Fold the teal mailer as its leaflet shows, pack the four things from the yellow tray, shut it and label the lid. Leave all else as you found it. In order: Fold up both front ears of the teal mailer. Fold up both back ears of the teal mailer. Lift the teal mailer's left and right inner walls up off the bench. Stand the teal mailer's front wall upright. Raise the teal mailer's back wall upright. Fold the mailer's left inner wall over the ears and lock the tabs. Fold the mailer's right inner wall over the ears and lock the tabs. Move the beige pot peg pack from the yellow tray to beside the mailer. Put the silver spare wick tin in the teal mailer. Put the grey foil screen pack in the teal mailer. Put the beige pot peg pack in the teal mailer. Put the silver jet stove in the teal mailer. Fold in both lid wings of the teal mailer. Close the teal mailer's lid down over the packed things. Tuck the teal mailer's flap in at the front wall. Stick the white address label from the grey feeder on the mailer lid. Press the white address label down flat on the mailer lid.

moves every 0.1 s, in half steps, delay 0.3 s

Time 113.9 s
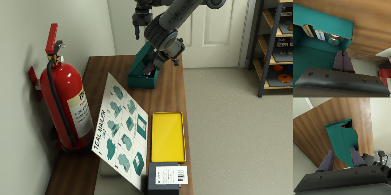C541 R478700603498600492598500479052e567655620 L478729573434574512488505401006e500633498

hold
hold
hold
L508490495499502496500
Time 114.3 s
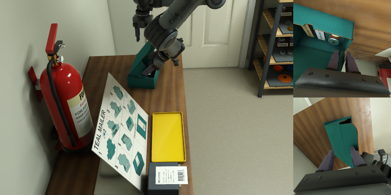C541 R479700602497600491598501479052e567655620 L478729573434574512488505401030e500633498

L530456477493512483500
L535432451491518471500
R501502498501500498500 L505444421502518471500e542462356
R508508496 L467470416512514472530e537452375
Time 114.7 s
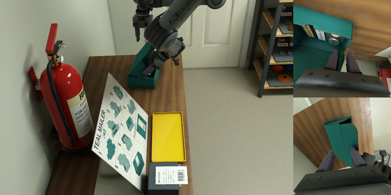C541 R479700602497600491598501479052e567655620 L480727573437577512486505401030e500632497

R526526492 L428492446514508473500e513462435
R543546492 L403506486513506471500e484478496
R548556492 L395514515509506469500e460492541
R543560492 L398518535506504470540e450502573
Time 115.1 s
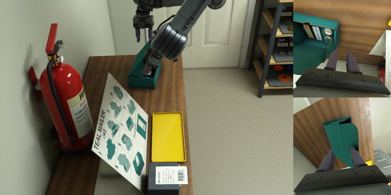C541 R480701601498600491598500479052e568656620 L477717557456587521476511404030e506625470

R539564493 L420526569507504475540e451514599
R534568495 L443532592509504480540e460520615
R527570495 L460538605510504484540e470520625
R521568495 L472542602507502486540
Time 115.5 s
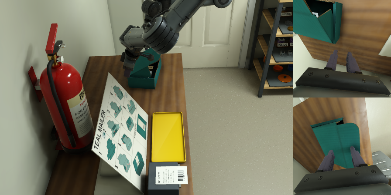C541 R490713599498600492598500479052e576657625 L455720562476593529476523406030e500622476

R513564498 L488548591503502486534
R509560499 L499552578502502490500
R503544499501500509500 L514552560501502492500
R500524500504502523500 L532550541498500493500
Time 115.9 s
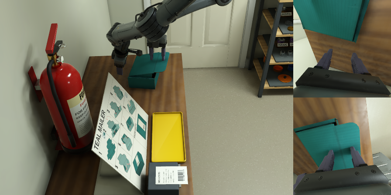C541 R495729598498600492598500479052e578657632 L448729585490593536477533408067e493626504

R500514500506502532500 L532540524498500495500
R503514499507500534500 L521524512
R501514498507500534500 L508512503
R499514497507502534500
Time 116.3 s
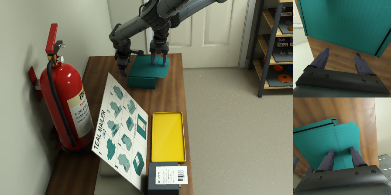C541 R495736598490599493597508478052e578657641 L451739597496593536478534409080e496629529

R497512497508500537500
R496512499508500537504
R506504496500500511500
R522494491492498474500 L500498500
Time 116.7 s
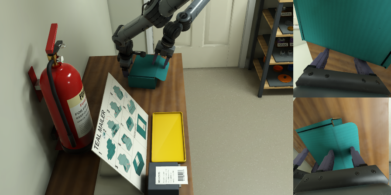C541 R495737598462592500590537478052e575654658 L454742599497593536478534409080e499630534

R527486491489498460524
R521486495
R511492498499500497500
hold
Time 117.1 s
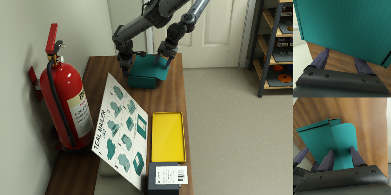C541 R498736597464593499591535478057e574653661 L454742599497593536478534409080e499630534

R500498500
hold
hold
R489500502501496503500 L504502499500498500500
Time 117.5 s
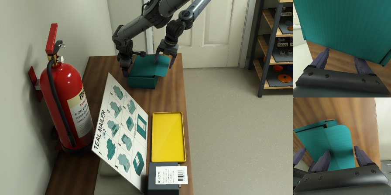C541 R501735597468595498593531478076e578654660 L454742599497593536478534409080e498630534

R480498503501494509500 L510502497499496497500
R480494503504498523500
R484492503507502539500 L502500501500498500500
R479490505508502543500
R476486508507502539500
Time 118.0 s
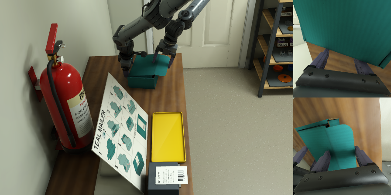C541 R499735597465594498592533480076e576653661 L455742598497594535480534408080e499630532

R474484508506502525500
R468484507502502511500
R461484507498500493500
R456486505496498475500
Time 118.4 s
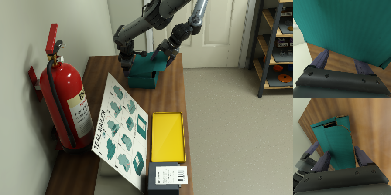C541 R494732598441580503579559482076e568651664 L455742599496594535480534408080e499631532

R450498508493498466500 L500500500
R453512506493498461500
R475516506492498463500
R496524505493500466500
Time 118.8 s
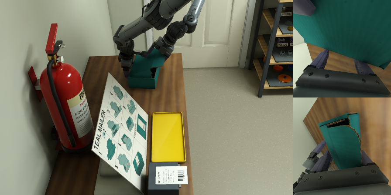C541 R486729599443582503581556482076e565651665 L455742598496594535481534408080e499631532

R509532503494500468500
R514538503493500468510
R516540502492500463500
R523540502491500461500
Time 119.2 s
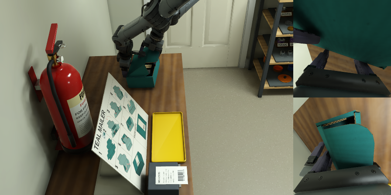C541 R480728600464593498592535481080e567653657 L453742598494594535481533408080e499630532

R516536502490500462500
R506528502489502466500
R500520500489500471500
R506524500491500473500
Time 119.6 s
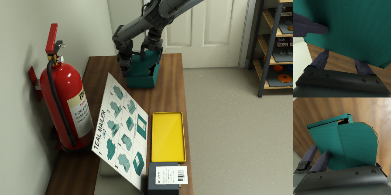C541 R484731599481598496597518482082e569656648 L453742598495594535481533408080e499630532

R504522499493500478500
R504516499495500483500
hold
hold
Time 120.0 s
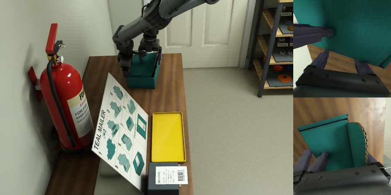C541 R485733600497600492598501482090e565656637 L454742598495594535482534408080e499631532

hold
L499482496501504498460
L495458485501504498460
R500508500498502495500 L500444470500502500460
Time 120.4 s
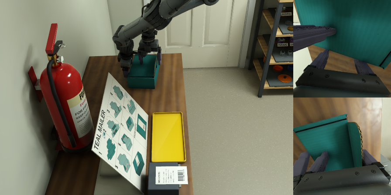C541 R485734600502600491598496482090e563656634 L454742598495594535482534408080e499631531

L514446456500498500460e481492393
L538464448501496498460e498498395
L551486446500494500500e515506405
L552512457
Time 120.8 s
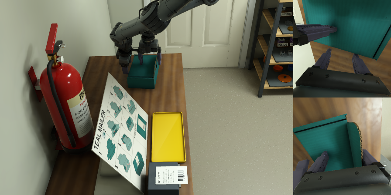C541 R485734600503600491598496481090e563656633 L454734595496594535481534408060e495630520

L542526471501496498500
L524524485
R505502498 L508520495500500500500
R514480497
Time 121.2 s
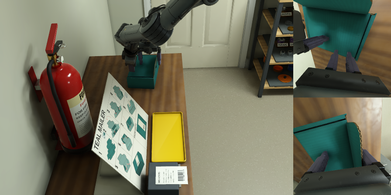C541 R485735600503599490598495481090e563656633 L463731584495594535484533407020e497631501

R523452496
R520436497
R520436497 L503508499
R518440498
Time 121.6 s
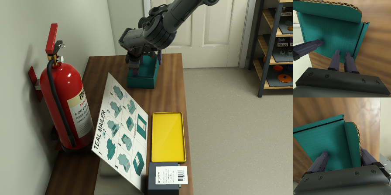C541 R486733599504599490598494481090e564656632 L466734582495594535485534407020e499632499

R514448497
R510464497
R504480499
hold
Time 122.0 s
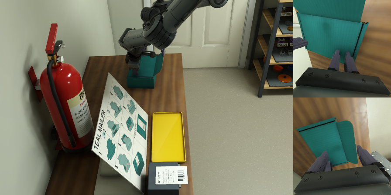C541 R490719599504599490598494481090e572656624 L466734582495594535485534407020e499632499

R503498499
hold
hold
hold
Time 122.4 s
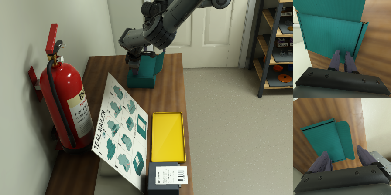C541 R492714599505599490598494481090e574656620 L466734582495594535485534407020e499632499

hold
R499514504501496503462
R495526507501494504500
R497532509500494506500
R497530508500494506500
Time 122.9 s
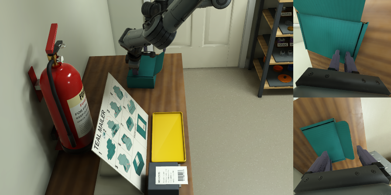C541 R492714599504599490598494481090e574656620 L466734582495594535485534407019e499632499

R497530509501494504500
R495530507501494504500
R503534503501496504500
R511538500
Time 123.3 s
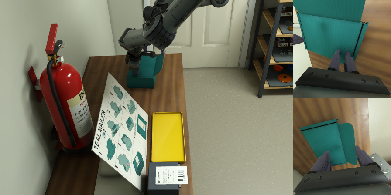C541 R491721600501600491599498486073e573657628 L466734582495594535485534407020e499632499

R513538498
R513534500
R511532498
R509528499
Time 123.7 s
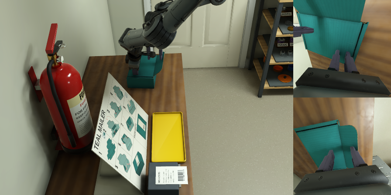C541 R491729601499600491599500489052e572657635 L466734582495594535485534407019e499632499

R504520499
R504512499501500503500 L501504498
R502510501502500513500 L498486499
R500514500504500525500 L489470502500500500540
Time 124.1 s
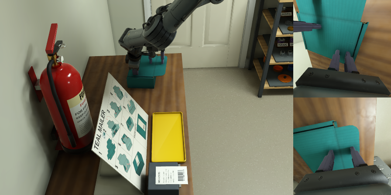C541 R493735601499600491599500489052e572657639 L466734582495594535485534407020e499632499

R501516498503502533500 L462472516501498503540
R503514499502502535500 L434486529501496503540
R503514499502500535500 L426498539501496503540
R503512499504500536500 L431508539501498504540
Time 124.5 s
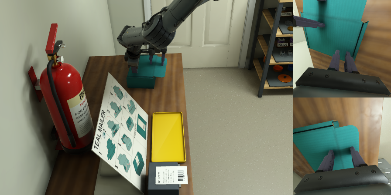C541 R493736601485599493598514488052e573656647 L464730583495594535485534407020e498631498

R503512499504500536500 L458532540500498500540
R503510499502500530512 L488552540499500497529
R507506498498500506500 L514552533499500497500
R511502498497500480526 L522542516
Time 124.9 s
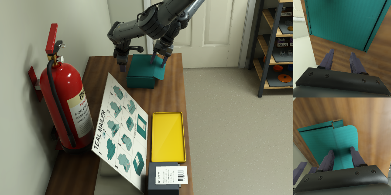C541 R493737601459591497591540488052e572652663 L449731591492593536487534407059e494629512

R516500497496498471500 L515528505500500500500
R520500497497498473536 L511514504
R516500497498500482500 L506506502
R511502498499500491500
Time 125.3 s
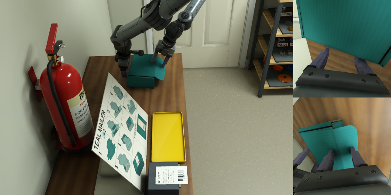C541 R494737601459591496591540487059e571651665 L451741597494593535487534407080e498630530

R509502499 L500500500
hold
hold
hold
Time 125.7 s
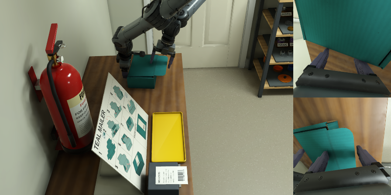C541 R497737600470595495595529488089e575653662 L452742597494593535487534407080e499631532

R496498501498500487500 L504500499
R493494502497500478500 L508500501498502499500
R489494500497500484500 L506500500
R489498500 L506500502
R489500502500502500500
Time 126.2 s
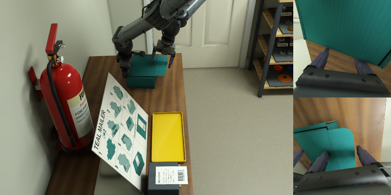C541 R497737600473596494596526488088e575653660 L452742598494593536487535407080e499631531

R489502502501502504500
R487504502502502513500
R487504500502502524500
R487504500504502529500
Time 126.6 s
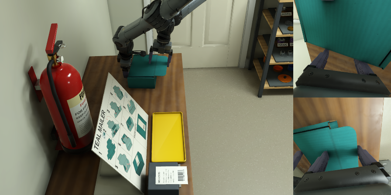C541 R496737600480598493597519487089e575655655 L453742597494594535486534407080e499631531

R487504502504502531500
R484502503502502530500
R483498505502502529500
R484496503
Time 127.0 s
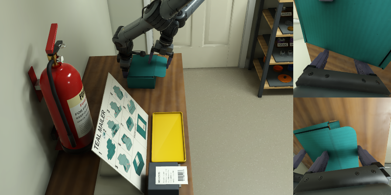C541 R495738601467594496594532488089e572652662 L453742597494594535486534407080e499631531

R489496502499502508500
hold
L508502503501500498500
hold
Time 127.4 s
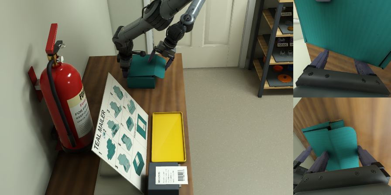C541 R493739601452588498587548488089e569651666 L453742597494594535486534407080e499631531

hold
R487494502500500506500
R482490504500496511500
R475484506
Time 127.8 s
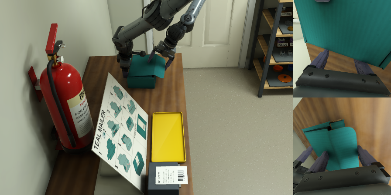C541 R493739601451587497587549488089e569651666 L453742597494594535487534407080e499631531

R475482506501500504495
R471480502499502502500
R473480503498502499491
R473476503
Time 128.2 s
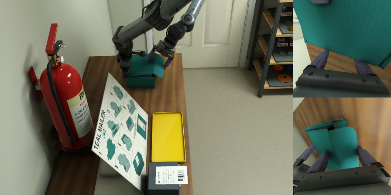C541 R491737601448585497585552490089e568650667 L452742597494594535487534407080e499631531

R477474504
R489488502500500500495
hold
hold
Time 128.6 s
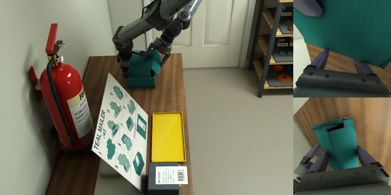C541 R486732602448585497585552490083e567649668 L453742597494594535487534407080e499631531

hold
hold
R488496504499498497494
R475492504498498493500
R467508503499498480490 L506500502
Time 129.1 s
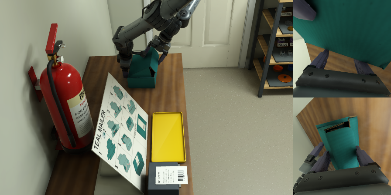C541 R485730602447585497585552490080e567649669 L453742597494594535487534407080e499631531

R463518504498498470500
R489526502495498466507
R500516500495500479500
L506502500
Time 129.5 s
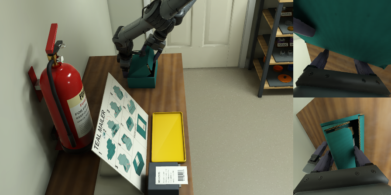C541 R479729603453588496588547491068e565649667 L452742598494594535487534407080e499631531

hold
hold
R500500500500500500497 L500500500500500500500
hold
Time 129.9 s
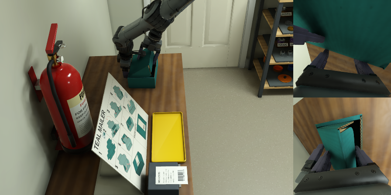C541 R479731603464593494593536491077e564652661 L453742598494593535487534407080e499631531

R500500500500500500496
R500500500500500500509
hold
R503502499499500496500
